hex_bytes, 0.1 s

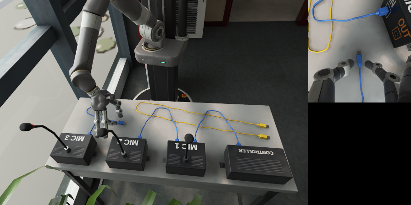R -256 789 611, 41 89 -19, -43 0 -90, 27, tips 0 -27 176, 30 123 159, 0 24 178, -30 125 157. Base. Camera 831, -6 74 67, 100 8 0

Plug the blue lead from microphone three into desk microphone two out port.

7FA80084F7FA7FE813D1F800800800800800800800800800800800800800800800
